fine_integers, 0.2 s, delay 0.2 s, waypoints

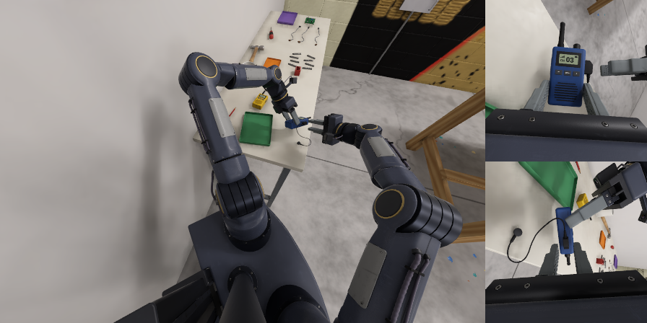R 491 378 108, -13 85 -51, 9 53 85, 24. L 450 454 84, 38 -49 -79, 0 -85 52, 55. Camera 2 63 660, 22 45 -87, 90 -44 0
49125,37789,10842,-242,-25993,-14545,2373,45034,45382,8448,25473,1359,4993,5454

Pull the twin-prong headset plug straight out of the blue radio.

49080,40324,9108,-323,-25969,-14495,2373,45059,45461,8478,25499,1402,5035,4455
